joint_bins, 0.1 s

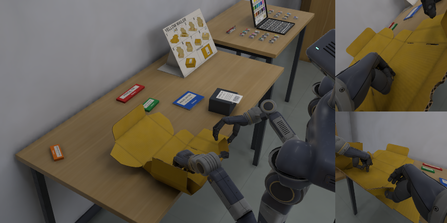R joints 8 2 21 110 62 -85 -31, 435 -167 65, 16 61 -78, 88 27 40, 28, tips 14 24 124, 21 67 125, 4 67 125, -12 68 122, -28 70 109. L joints -3 10 -18 105 8 -61 -6, 498 23 14, 24 -13 -96, -85 45 -27, 0, tips 21 -44 80, 17 -47 124, 6 -44 75, -10 -40 66, -22 -39 59. Torso joints 500. Base. Camera -26 977 1040, 44 -70 -57, -84 -54 1

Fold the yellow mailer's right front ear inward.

123 136 122 129 112 124 146 64 128 128 128 128 128 128 128 128 128 128 128 128 128 128 128 128 128 128 128 128 128 128 0 128 128 128 128 128 128 128 128 128 128 128 128 128 128 128 128 128 128 128
